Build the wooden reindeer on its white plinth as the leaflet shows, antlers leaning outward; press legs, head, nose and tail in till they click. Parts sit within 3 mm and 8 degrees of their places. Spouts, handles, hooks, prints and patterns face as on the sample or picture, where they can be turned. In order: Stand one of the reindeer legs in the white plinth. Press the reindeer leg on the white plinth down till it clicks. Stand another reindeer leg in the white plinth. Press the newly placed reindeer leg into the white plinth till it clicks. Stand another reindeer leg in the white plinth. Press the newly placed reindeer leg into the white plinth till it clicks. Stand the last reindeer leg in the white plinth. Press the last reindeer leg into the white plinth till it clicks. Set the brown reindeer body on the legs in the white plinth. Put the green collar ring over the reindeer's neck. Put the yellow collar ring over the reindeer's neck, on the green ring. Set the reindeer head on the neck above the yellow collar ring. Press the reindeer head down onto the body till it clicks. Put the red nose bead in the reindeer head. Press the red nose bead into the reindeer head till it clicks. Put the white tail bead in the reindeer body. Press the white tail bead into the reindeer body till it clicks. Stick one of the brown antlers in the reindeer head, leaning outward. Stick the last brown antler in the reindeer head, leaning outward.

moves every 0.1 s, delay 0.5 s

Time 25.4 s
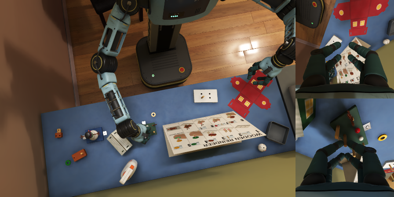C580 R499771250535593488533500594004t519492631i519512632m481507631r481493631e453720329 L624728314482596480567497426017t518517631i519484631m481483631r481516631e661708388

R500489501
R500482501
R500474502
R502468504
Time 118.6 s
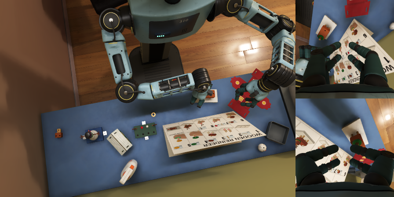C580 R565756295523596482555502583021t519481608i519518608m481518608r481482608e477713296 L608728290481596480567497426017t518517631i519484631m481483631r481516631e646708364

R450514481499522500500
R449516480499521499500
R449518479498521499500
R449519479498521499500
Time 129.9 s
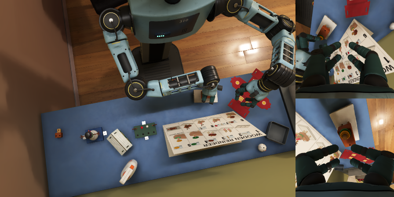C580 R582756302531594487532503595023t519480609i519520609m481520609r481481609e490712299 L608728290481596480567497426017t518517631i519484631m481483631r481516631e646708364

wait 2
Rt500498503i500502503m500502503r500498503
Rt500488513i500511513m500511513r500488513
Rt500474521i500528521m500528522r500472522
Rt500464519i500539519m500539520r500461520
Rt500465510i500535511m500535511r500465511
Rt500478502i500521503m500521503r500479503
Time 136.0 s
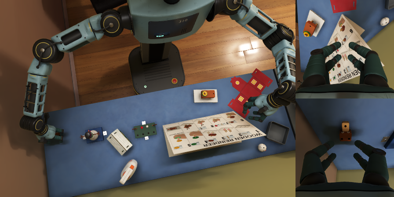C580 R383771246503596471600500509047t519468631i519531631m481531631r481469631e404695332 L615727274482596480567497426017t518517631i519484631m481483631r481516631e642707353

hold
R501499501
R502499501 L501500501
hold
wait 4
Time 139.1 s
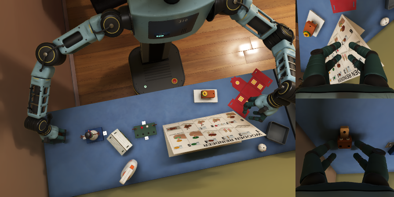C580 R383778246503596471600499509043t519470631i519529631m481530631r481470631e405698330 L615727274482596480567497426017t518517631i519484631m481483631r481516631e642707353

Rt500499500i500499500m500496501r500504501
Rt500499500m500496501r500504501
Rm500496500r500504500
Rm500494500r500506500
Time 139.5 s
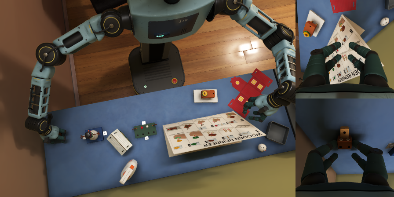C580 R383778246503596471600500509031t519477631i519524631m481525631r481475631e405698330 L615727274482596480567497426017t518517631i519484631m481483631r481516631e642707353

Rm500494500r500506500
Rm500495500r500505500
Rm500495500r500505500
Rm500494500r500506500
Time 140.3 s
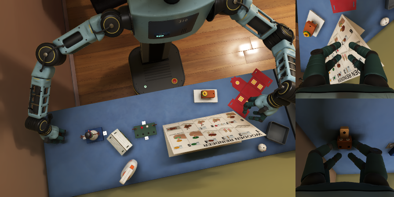C580 R383778246503596471600500509031t519476631i519523632m481515631r481485631e405698330 L615727274482596480567497426017t518517631i519484631m481483631r481516631e642707353

Rt500502499i500497499m500498499r500502499
Rt500506499i500491498m500494497r500505497
Rt500509497i500487496m500490494r500510494
R501497501t500509498i500485496m500488494r500512494
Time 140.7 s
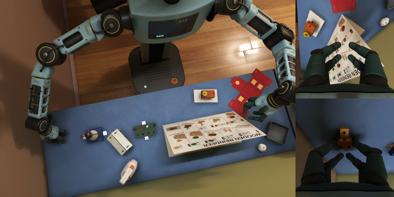C580 R383778246503596471600500509031t519476631i519523632m481508631r481491631e405698330 L615727274482596480567497426017t518517631i519484631m481483631r481516631e642707353

R501493501t500509497i500485495
R501485501
R501478502
R506469506500499500500
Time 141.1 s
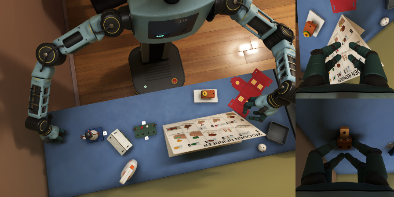C580 R383778246503596471600500509029t519477631i519522631m481506631r481493631e405698330 L615727274482596480567497426017t518517631i519484631m481483631r481516631e642707353

R513463510500497500500
R523459517501493501500
R532459522502490501500
R542461527502488501500
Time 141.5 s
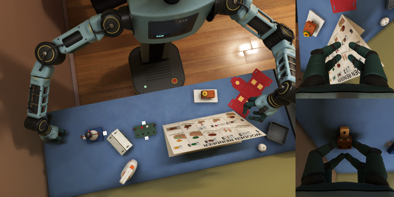C580 R383774246503596471600500509028t519478631i519522631m481505630r481494630e404696331 L615727274482596480567497426017t518517631i519484631m481483631r481516631e642707353

R549463529502486501500
R555466529503485500500e495484526
R558468528503485500500
R559471526503485500500
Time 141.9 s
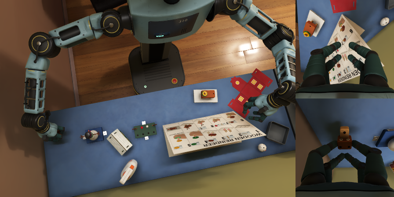C580 R388763250503596471599501514028t519478631i519522631m481505630r481494630e402691337 L615727274482596480567497426017t518517631i519484631m481483631r481516631e642707353

R561474525502485500500
R563476523502485500500
R565479521502484500500
R565481520502484500500
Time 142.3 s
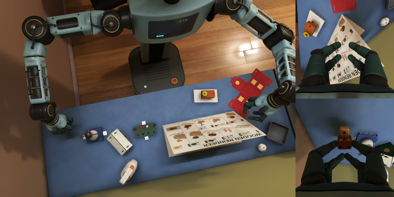C580 R408750260506597475595502532028t519478631i519522631m481505630r481494630e399682349 L615727274482596480567497426017t518517631i519484631m481483631r481516631e642707353

R566484519502484499500
R567486518502485499500
R568489517502485499500
R569491516502485499500
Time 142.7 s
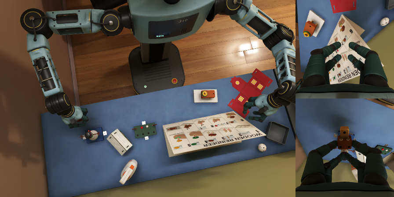C580 R429741268509597478588503547028t519478631i519522631m481505630r481494630e399680352 L615727274482596480567497426017t518517631i519484631m481483631r481516631e642707353

R569493516501485499500
R569494515501486499500
R569496514501486499500e525525447
R569498514501486499500e532524445
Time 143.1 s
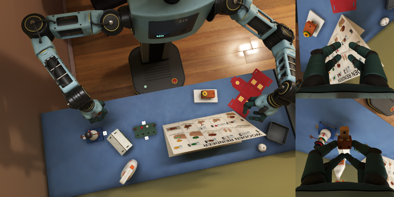C580 R452736274512598482578502563028t519478631i519522631m481505630r481494630e399683345 L615727274482596480567497426017t518517631i519484631m481483631r481516631e642707353

R569499514501486499500e537521446
R569500514500486499500
R568502514500486498500
R568503514500486498500
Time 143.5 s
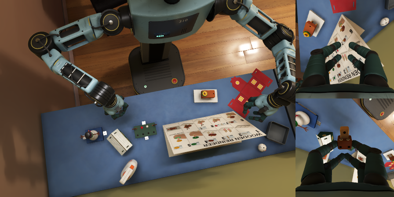C580 R476734278515598485566501575028t519478631i519522631m481505630r481494630e405692329 L615727274482596480567497426017t518517631i519484631m481483631r481516631e642707353

R568504514500486498500 L500499501
R568506515500486498500
R567507516500486498500
R567508516499487498500
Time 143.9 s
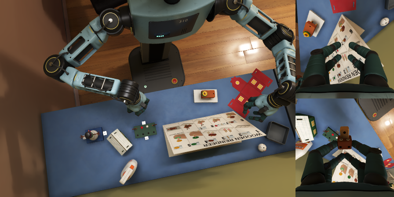C580 R500734283518598489553500585028t519478631i519522631m481505630r481494630e419699311 L615727274482596480567497426017t518517631i519484631m481483631r481516631e642707353

R567508516499487497500
R566510517499487497500
R565510518499487497500
R565511519499487497500
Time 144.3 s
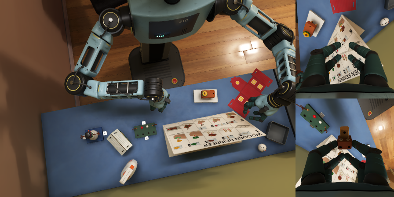C580 R524736287521598493538499593028t519478631i519522631m481505630r481494630e439704298 L616727274482596480567497426017t518517631i519484631m481483631r481516631e642707353

R565512519499487497500
R563514520499487497500
R559515520499487497500
R550516518499489497500
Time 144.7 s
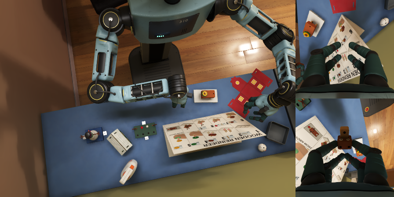C580 R547740293523597495523499597028t519478631i519522631m481505630r481494630e460706293 L616727274482596480567497426017t518517631i519484631m481483631r481516631e642707353

R540516514500492497500
R526514509500495497500
R514511505
hold
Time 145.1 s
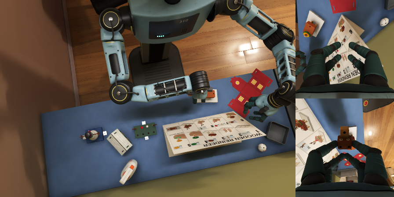C580 R570744300525597499507500600028t519478631i519522631m481505630r481494630e481707294 L616727274481596480567497426017t518517631i519484631m481483631r481516631e642707353

R500503501
hold
R499500500
hold
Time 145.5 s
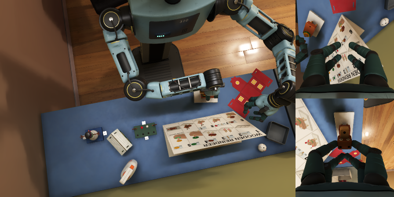C580 R581749303527596500499500600028t519478631i519522631m481505630r481494630e490707297 L616727274481596480567497426017t518517631i519484631m481483631r481516631e642707353

hold
hold
hold
hold
R497500501
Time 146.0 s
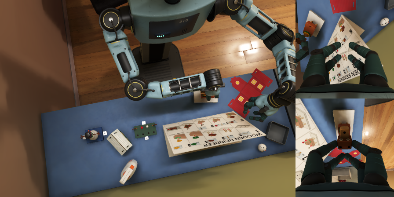C580 R582750303528596500499500600028t519478631i519522631m481505630r481494630e490708298 L616727274481596480567497426017t518517631i519484631m481483631r481516631e642707353

hold
R497500500
R498500500500499500500
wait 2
R499499501
hold
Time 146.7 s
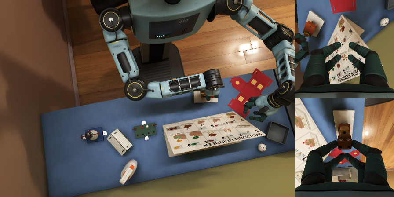C580 R581750304528596500499500600028t519478631i519522631m481505630r481494630e490709298 L616727274481596480567497426017t518517631i519484631m481483631r481516631e642707353

hold
R499501501
R499503501
R499506501500500501500
R499508501
R499509501501500501500
R499509501
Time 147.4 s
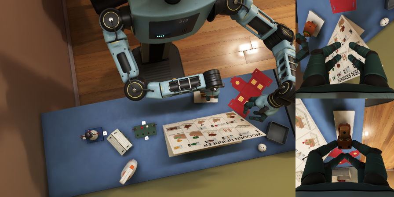C580 R581750303528596501498500600028t519478631i519522631m481505630r481494630e490709298 L616727274481596480567497426017t518517631i519484631m481483631r481516631e642707353

R499508501
R499508500
R499506500
R499505501
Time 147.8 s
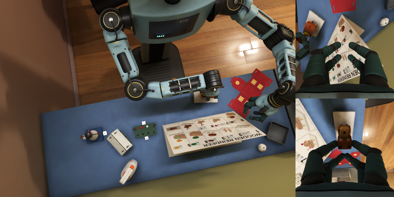C580 R581753304527596501498499600028t519478631i519522631m481505630r481494630e490710298 L616727274481596480567497426017t518517631i519484631m481483631r481516631e642707353

hold
R499502501
hold
hold
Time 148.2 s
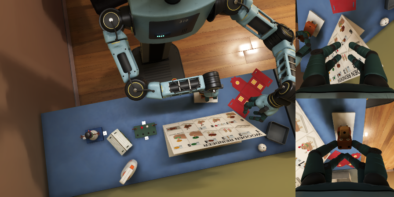C580 R581756303527596502498499600028t519478630i519522631m481505630r481494630e490711298 L616727274481596480567497426017t518517631i519484631m481483631r481516631e642707353

hold
hold
hold
R498502501t500514496i500476490m500481489r500519489
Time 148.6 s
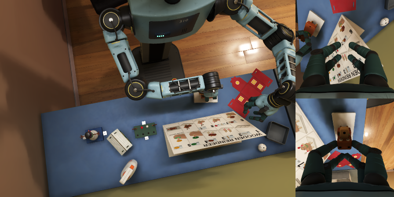C580 R581756303527596502498499600027t519478630i519521631m481505630r481494630e490711299 L616727274481596480567497426017t518517631i519484631m481483631r481516631e642707353

R498504501t500522492i500465482m500471480r500529480
R498506501t500524491i500464480m500469478r500531478
R499508501
R499508501
R499509501m500470478
R498509501500500500500
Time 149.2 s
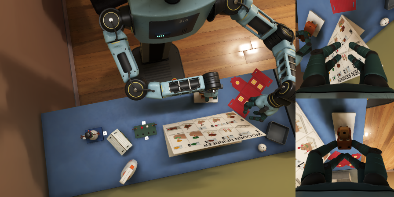C580 R581756303527596502498499600027t519478630i519521631m481505630r481494630e490711299 L616727274481596480567497426017t518517631i519484631m481483631r481516631e642707353

hold
R499504500
R500501500
R500498500
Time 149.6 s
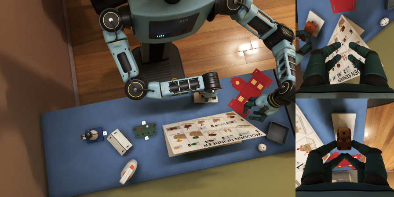C580 R581758303527596502498499600026t518478630i519520630m481505630r481495630e490711299 L616727274481596480567497426017t518517631i519484631m481483631r481516631e642707353

R500497501
R500497501
hold
R499498501
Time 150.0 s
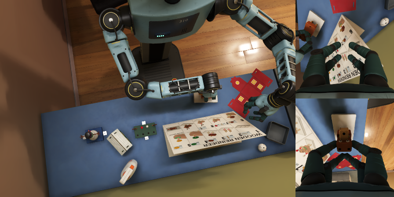C580 R581759304526596501498499600026t518478630i519520630m481505630r481495630e490712299 L616727274481596480567497426017t518517631i519484631m481483631r481516631e642707353

hold
hold
hold
hold
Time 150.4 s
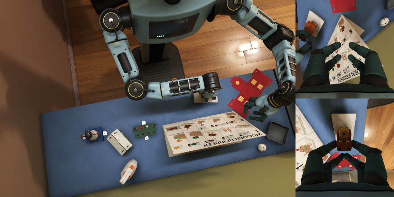C580 R581758303527596502499499600026t519478631i519520630m481505630r481495630e490712299 L616727274481596480567497426017t518517631i519484631m481483631r481516631e642707353

Rt500513496i500481493m500483491r500517491
R499498501t500501500i500501500m500499500r500499500
Rt500498500i500502500m500502500r500498500
Rt500496500i500504500m500504500r500496500
Rt500489500i500509500m500516500r500485500
Rt500476500i500523500m500533501r500469501
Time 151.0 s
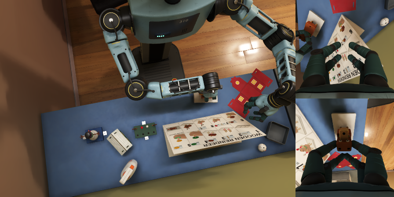C580 R581758303527596502498499600026t519478631i519520630m481505630r481495630e490712299 L616727274481596480567497426017t518517631i519484631m481483631r481516631e642707353

R497500501499500503500t500468500i500532500m500542501r500459501
R495503500499500507500t500470500i500536500m500546500r500455500
R493508500499500513500i500525500m500530500r500470500
R491512500499500517500t500489499m500521498r500479498
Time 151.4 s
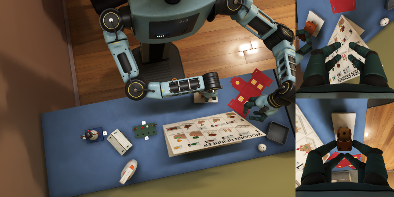C580 R581758303527596502498499600032t519476631i519523631m481507631r481492630e490712299 L616727274481596480567497426017t518517631i519484631m481483631r481516631e642707353

R491516501499500517500
R492519501498500515500t500498500
R494524501499500510500e514499508
R496529500r500499500e509505507
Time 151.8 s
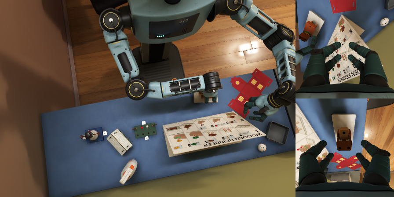C580 R580758303522597501498499600100t518441631i519557632m481552633r481449633e492710299 L616727274481596480567497426017t518517631i519484631m481483631r481516631e642707353

R498530500
R498528501
R499521501
R498515501
